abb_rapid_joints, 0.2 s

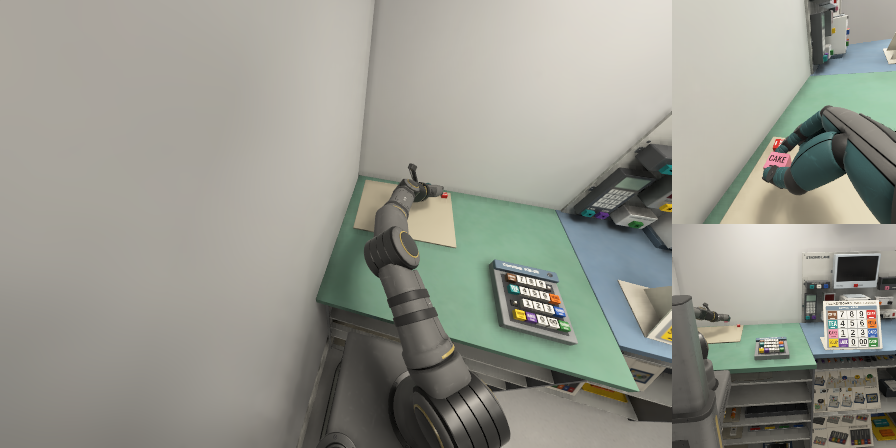R joints -38 71 -54 62 -15 29 149, 738 1 72, 82 1 -57, 1 -100 0, 7, tips 13 25 104, 13 53 105, 5 36 56. Torso joints 471. Base. Camera 15 179 639, 62 16 -77, 26 -97 0
MoveAbsJ [-37.8,71.4,-53.7,61.6,-15.0,28.7,149.5], vmax, fine, tool0;
g_MoveTo 6.7;
Set_thumb [12.7,25.5,104.4];
Set_index [12.8,53.2,105.0];
Set_middle [5.2,36.3,55.9];
Set_torso [471.1];
Set_base [0.0,0.0,0.0];

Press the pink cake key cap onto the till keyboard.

MoveAbsJ [-50.9,68.3,-59.7,83.5,-16.0,19.2,155.2], vmax, fine, tool0;
g_MoveTo 0.0;
Set_thumb [16.9,56.5,89.5];
Set_index [19.3,23.8,89.4];
Set_middle [5.2,36.3,54.2];
Set_base [0.0,0.1,0.0];
